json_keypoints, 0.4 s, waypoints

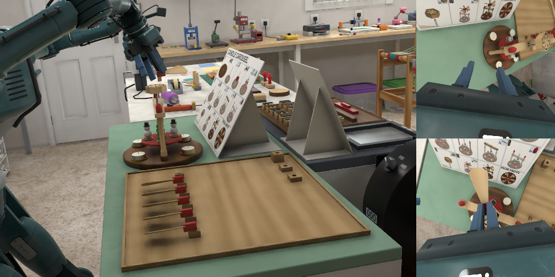R 470 171 261, 40 21 -89, 52 -85 3, 7. L 434 381 213, 25 -51 -82, -44 -82 37, 48. Base. Camera 429 -1167 450, 11 95 -29, 99 -14 -8
{"right": {"points": [422.7, 145.4, 367.7, 463.5, 182.4, 260.3, 477.5, 159.6, 261.1]}, "left": {"points": [404.2, 442.5, 311.6, 418.6, 353.5, 225.4, 448.8, 409.3, 200.0]}, "base": [0.0, 0.0, 0.000]}

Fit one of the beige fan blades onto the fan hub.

{"right": {"points": [422.5, 144.9, 356.0, 465.8, 179.8, 249.3, 476.2, 162.7, 249.7]}, "left": {"points": [404.0, 442.7, 311.5, 418.4, 353.7, 225.3, 448.6, 409.5, 199.8]}, "base": [0.0, 0.1, 0.000]}
